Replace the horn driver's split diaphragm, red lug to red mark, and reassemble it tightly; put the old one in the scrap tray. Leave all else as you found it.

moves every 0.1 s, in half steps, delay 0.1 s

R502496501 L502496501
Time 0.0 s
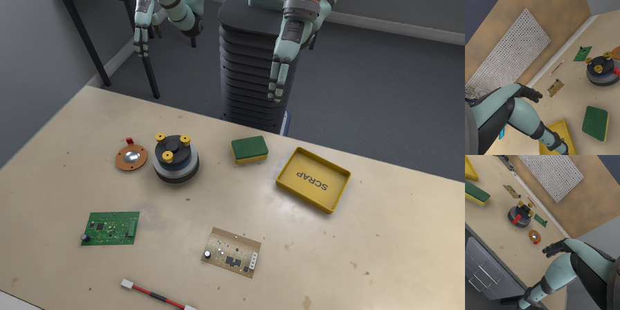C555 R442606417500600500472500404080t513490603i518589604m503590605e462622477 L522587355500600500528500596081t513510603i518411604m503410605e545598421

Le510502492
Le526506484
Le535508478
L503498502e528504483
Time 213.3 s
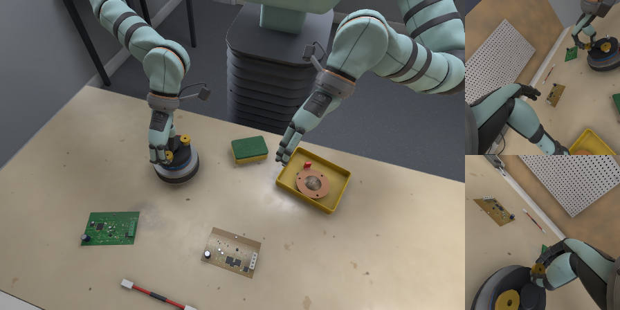C555 R462624334501600500457501410017t512525604i518555605m503555605e424568413 L531601326500600499563501577081t513516600i518405601m503405602e613584361

R498496503499610502500e575506440
R498496503499608502500e576490441
R498494503501576503500
R499494504501532503500
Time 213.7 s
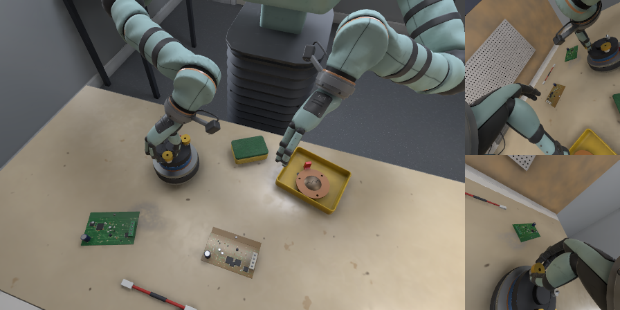C555 R461624333501600500404501470017t514525604i518554605m503554605e439569400 L531601326500600499563501577081t513516600i518405601m503405602e613584361

hold
R498494506498500499500
Rt500520493
Rt500518494i499487496m501495498
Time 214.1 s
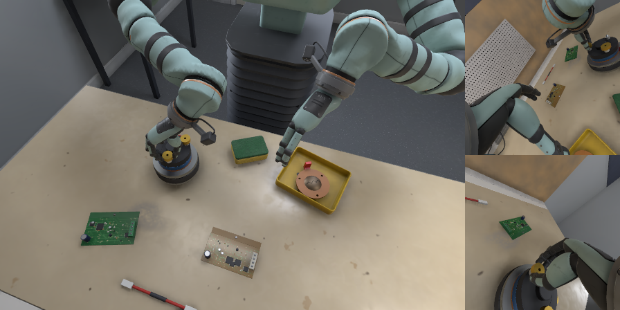C555 R461624333500600500401500484017t514525604i518554605m503554605e442568398 L531601326500600499563501577081t513516600i518405601m503405602e613584361

R499496504500498500500t500508498i499494498m500498499
R499496504500492500500t500499500i500501500m500501500
R499496504500478500500
R499496504500460500500t500499500i500501500m500502500
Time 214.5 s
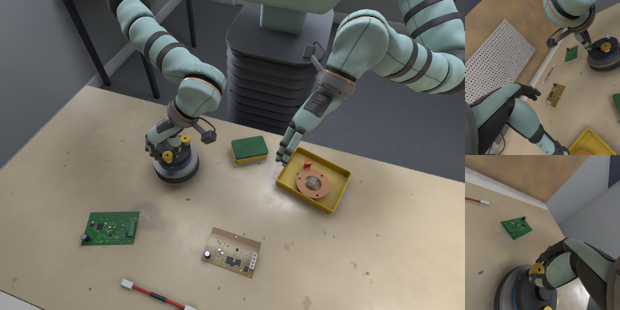C555 R461624333500600500402500480020t515523605i518556606m503555605e442569398 L531601326500600499563501577081t513516600i518405601m503405602e613584361

R498496503500434500500t500498500i500502500m500502500
R501496503501408498500t499496500i500503500m500504500e438498545
R501498503499394497500t499495500i500505500m500504500
R501498503498390499500t498496500i500503500
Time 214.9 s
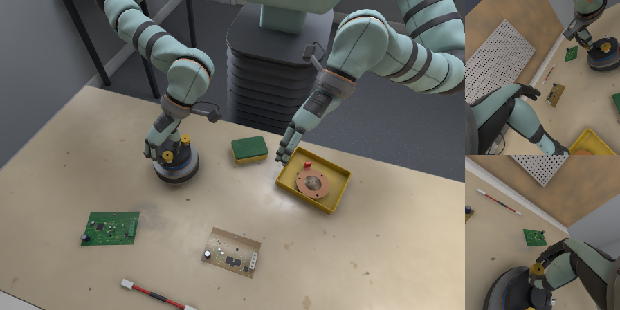C555 R461624334500600501427501431025t515520605i518559606m503558605e432569405 L531601326500600499563501577081t513516600i518405601m503405602e613584361

R501496503498390499500t499498500
R499496504500390500500t499500500e457474541
R499496504501392498500
R501496503499396497500
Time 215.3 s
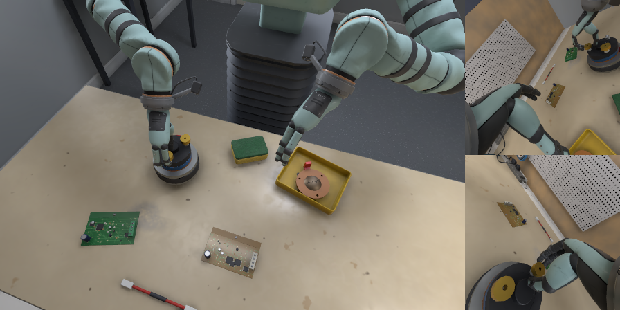C555 R461624334499600501502501400030t513518605i518561606m503560605e420566416 L530601326500600499563501577081t513516600i518405601m503405602e613584361

R498496499499400497500
R497496498499402497500
R500494500499400497500
R502494501498394499500
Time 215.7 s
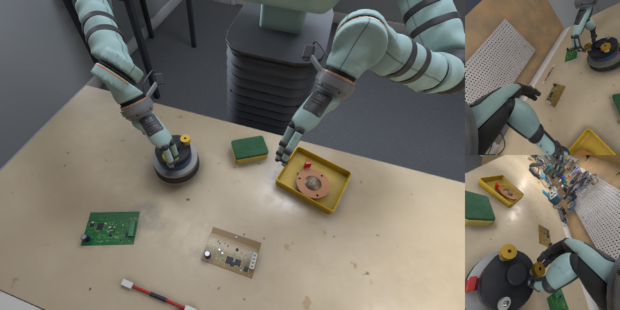C555 R461624334499600502570502429030t513518605i518561606m503560605e420564417 L530601326500600499563501577081t513516600i518405601m503405602e613584361

R503496502498392499500
R503496502499390497500
R502496504500406500500
R502494504500450500500
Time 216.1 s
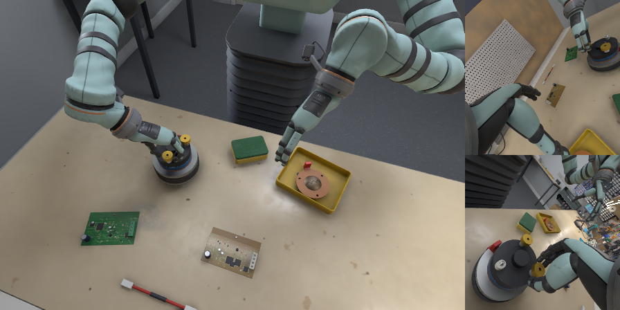C555 R461624334501600500600499501030t513518605i518561606m503560605e433569404 L530601326500600499563501577081t513516600i518405601m503405602e613584361

R502494504
hold
hold
Rt500505500i500494500m500496500
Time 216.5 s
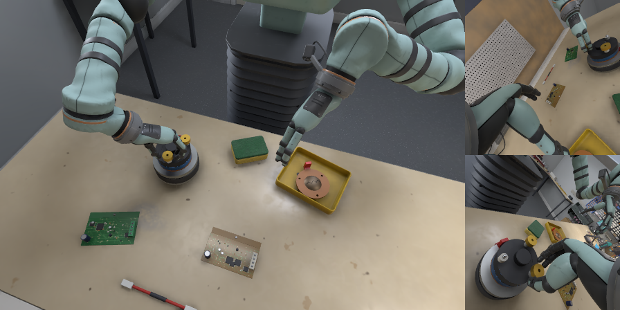C555 R461624334501600500599499514030t513518605i518561606m503560605e440568399 L531601326500600499563501577081t513516600i518405601m503405602e613584361

Rt500506500i500493500m500495500
Ri500493500m500495500
Rt499505500i499495500m500495500
Rt500505498i499495498m500499499
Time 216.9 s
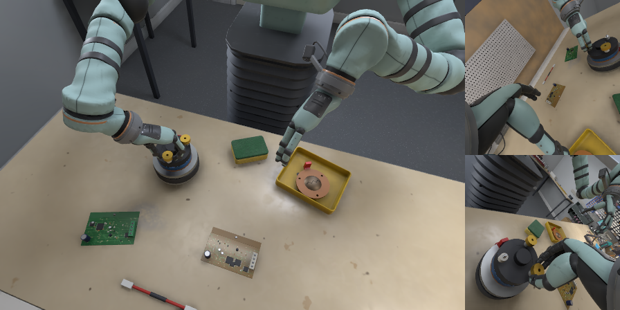C555 R461624334500600500599500514020t513522605i518555606m503555605e441568399 L531601326500600499563501577081t513516600i518405601m503405602e613584361

Rt501512497i499492497m500498499
Rt501518494i499488496m500496498
hold
R501496503499508502500t501518494i500487496m501494498
R501496503499530502500i500486495
R501496503500552500500t501518494i499485495
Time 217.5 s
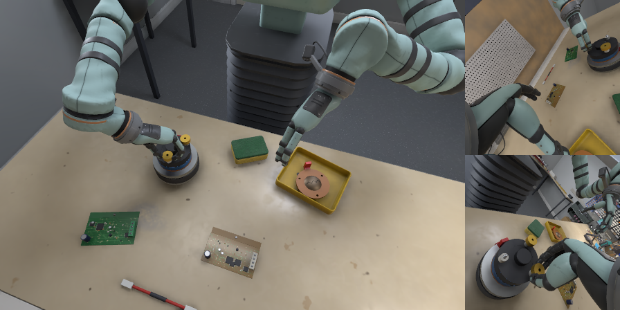C555 R461624334500600500599500511017t513524604i518554606m503555605e439568400 L531601326500600499563501577081t513516600i518405601m503405602e613584361

R501496503500570500500t502519493m500494498e439502551
R501496503498580499500
R501496503498582499500
R501496503498568499500
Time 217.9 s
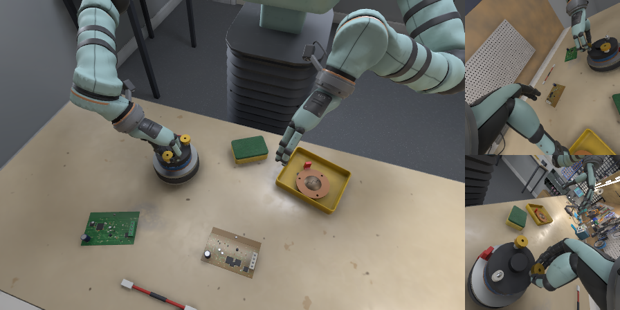C555 R461624334499600500593501463017t512525604i518554606m503555605e426568411 L531601326500600499563501577081t513516600i518405601m503405602e613584361

R502496501498536499500
hold
R499496502500502500500
hold
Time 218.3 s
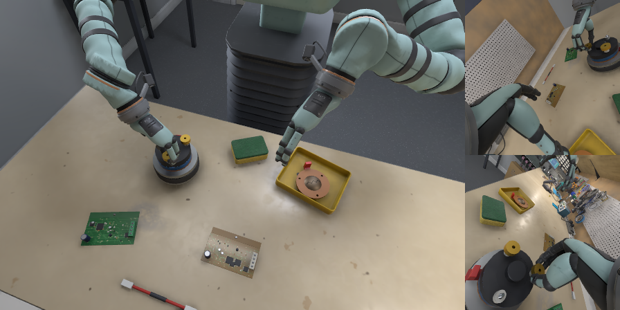C555 R461624334500600500577500436017t512524604i518554606m503555605e421567416 L531601326500600499563501577081t513516600i518405601m503405602e613584361

hold
R499496502502542501500
R499496502502580501500
R499496502498564499500
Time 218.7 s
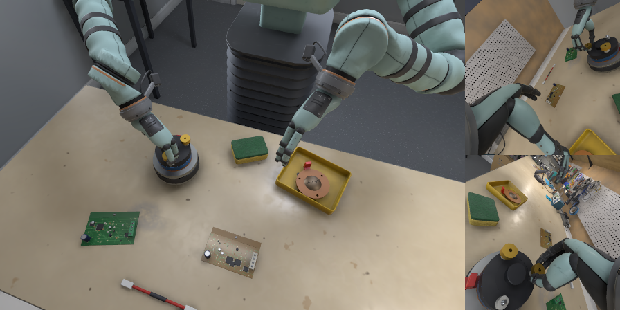C555 R461624334499600501562501421017t512525604i518554606m503555605e420565417 L531601326500600499563501577081t513516600i518405601m503405602e613584361

R499496502498528499500
Re502490494
hold
hold
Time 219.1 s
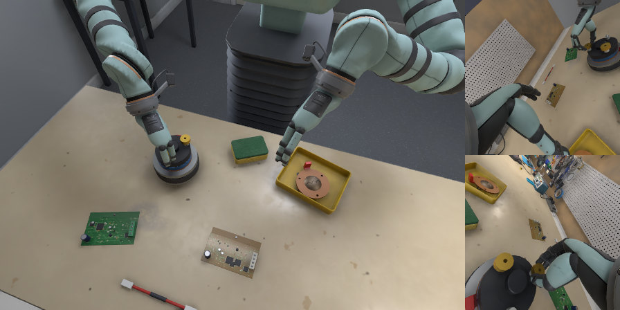C555 R461624334500600500544500410017t513525604i518554606m503555605e418561417 L531601326500600499563501577081t513516600i518405601m503405602e613584361

R501496503502540501500e502510501
R499496502502580501500e507526500
R499496502497566501500
R499496502497530501500
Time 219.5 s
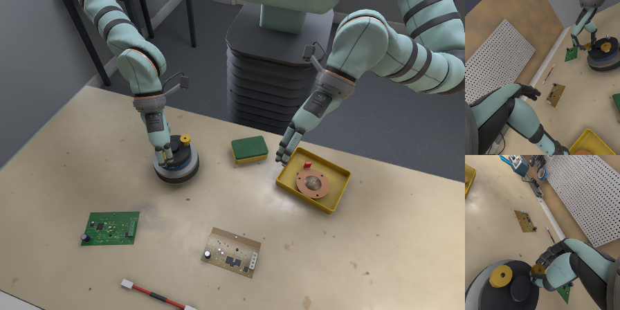C555 R461624334501600501511501401017t512525604i518554606m503555605e419563418 L531601326500600499563501577081t513516600i518405601m503405602e613584361

Rt503519494
hold
hold
R499496502500532500500
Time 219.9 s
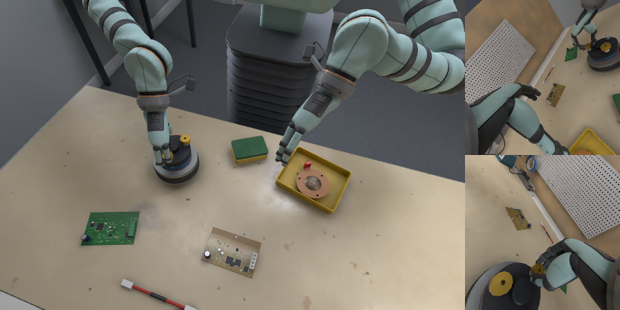C555 R461624334501600500504500400017t513525604i518554606m503554605e419564417 L531601326500600499563501577081t513516600i518405601m503405602e613584361

R499496502502576501500
R499496502499570502500
R499494502499532502500
R498494503499508502500
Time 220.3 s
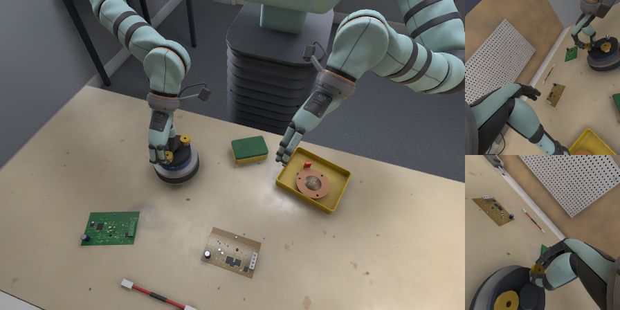C555 R461624333500600500465500406017t514524604i518554606m503554605e423567414 L531601326500600499563501577081t513516600i518405601m503405602e613584361

R498496503
hold
R498496503500502500500
R499496502501532498500
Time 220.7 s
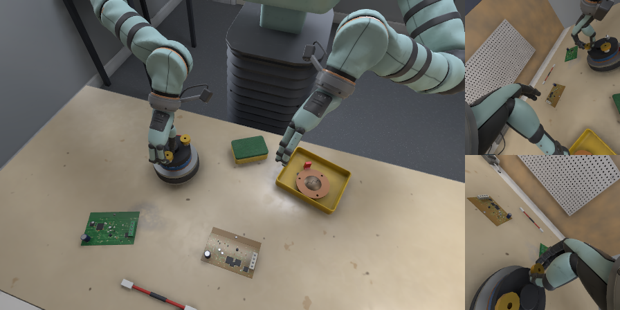C555 R461624333500600500463499407017t514524604i518554606m503554605e423567413 L531601326500600499563501577081t513516600i518405601m503405602e613584361

R499496502501576498500
R499496502500570500500e541504460
R498496503499530502500
hold
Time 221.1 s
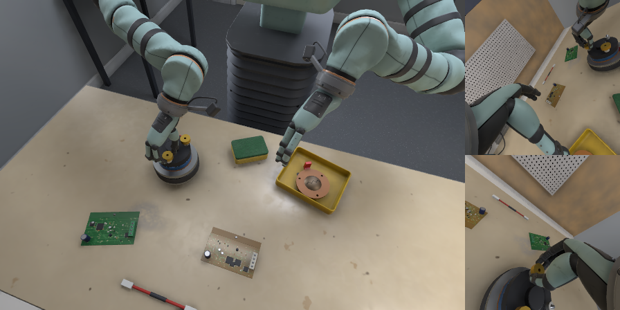C555 R461624333500600500429500429017t514524605i517554606m503554605e429568408 L531602326500600499563501577081t513516600i518405601m503405602e613584361

hold
R498496503500546500500
R498496503500586500500
R501496503500562500500
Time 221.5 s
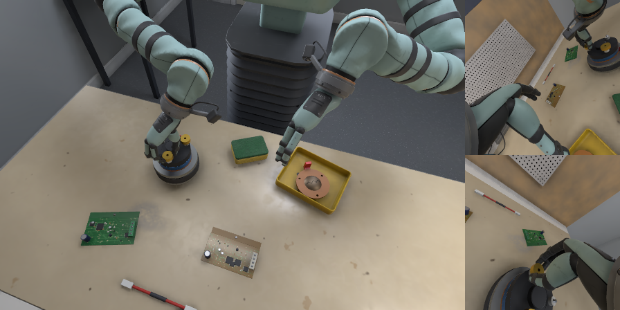C555 R461624333501600500415500448017t515524605i518554606m503553605e432568405 L531601326500600499563501577081t513516600i518405601m503405602e613584361

R501496503499522502500t500520493m500496498
hold
R497494505500500500500
hold
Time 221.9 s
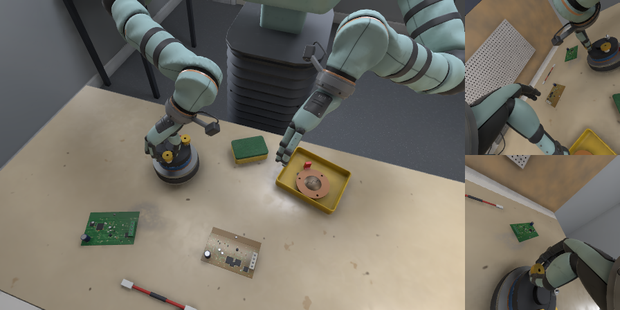C555 R461624333500600499406500465017t513524604i518554606m503554605e438569401 L531601326500600499563501577081t513516600i518405601m503405602e613584361

R499496504t500515495i500489496m500497499
R499496504500496500500t500505499i500496499m500499500
R498496503500488500500t500499500i500501500m500501500
R498496503500472500500t500499500i499501500m500501500
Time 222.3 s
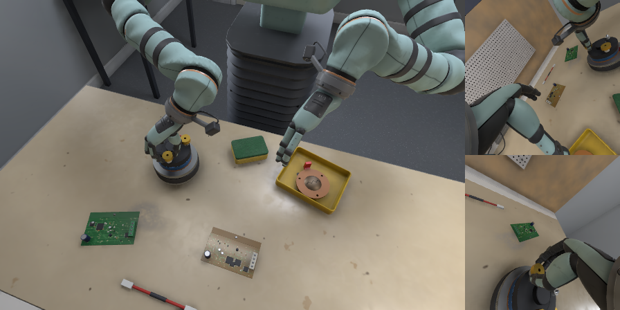C555 R461624333500600500407500463018t513523605i518554606m503554605e438569401 L531601326500600499563501577081t513516600i518405601m503405602e613584361

R499496504500454500500t500499500i499502500m500502500
R499496504500436500500t499498500i500502500m500503500
R501496503500420500500t499495500i500506500m500506500e450492541
R501498503500412500500i500506499m500504500
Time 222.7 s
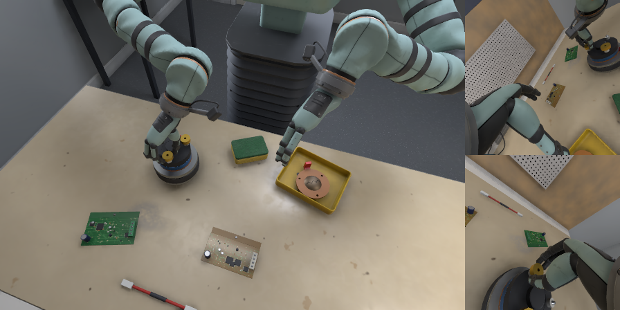C555 R461624333500600500428500430023t514521605i517557606m503557605e432569406 L531601326499600499563501577081t513516600i518405601m503405602e613584361

R501498503500412500500t499497499i500503499
R499496504499412497500
R501496503499416497500m501501500
R499496502498448499500t500501500
